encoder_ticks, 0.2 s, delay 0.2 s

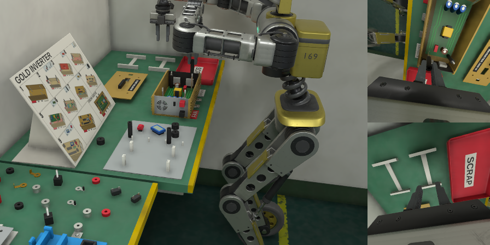R joints 92 54 -87 72 90 -96 -69, 518 -382 136, 0 0 -100, -100 5 0, 33. L joints 92 -2 -85 91 93 -95 1, 349 -96 141, 0 0 -100, 100 -5 0, 14. Torso joints 359. Base. Camera 209 1457 710, 9 -87 -48, -99 -12 3
3098,2665,1063,2869,3072,960,1260,33,3099,2025,1085,3086,3101,967,2057,14,359,0,0,2048

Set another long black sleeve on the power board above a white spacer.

3098,2665,1063,2869,3072,960,1260,33,3080,2027,1066,3093,3079,984,2061,0,359,0,0,2048
